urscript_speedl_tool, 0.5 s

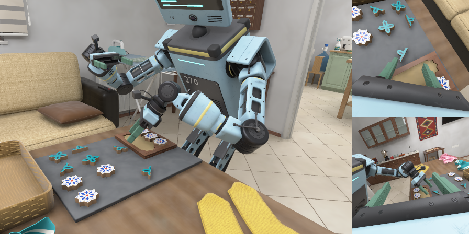R -223 159 989, 70 7 -71, -71 6 -70, 110. L -136 376 801, -61 79 -6, -9 0 100, 65. Base. Camera 442, 2 35 94, 100 -6 0

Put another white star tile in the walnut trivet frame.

speedl(in_tool([0.000, 0.000, 0.000, 0.00, 0.00, 0.00]), a=5) # right
rq_move(0) # right
speedl(in_tool([0.052, -0.223, 0.050, 0.17, 0.01, -0.22]), a=5) # left
rq_move(105) # left
set_base([0.000, 0.000, 0.000])
